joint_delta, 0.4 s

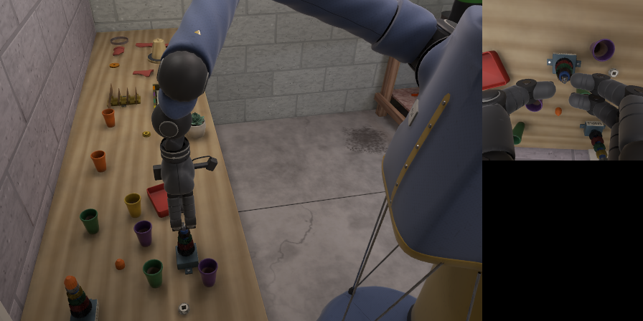R joints 112 5 -107 102 -71 18 77, 661 165 898, 0 0 -100, -34 94 -1, 18, tips 0 -21 159, 15 19 160, -15 20 160. Torso joints 575. Camera 431 787 1556, 12 -79 -60, -99 -15 1

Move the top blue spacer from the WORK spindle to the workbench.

R487498494499504487500499t500501500i500500500m500500500
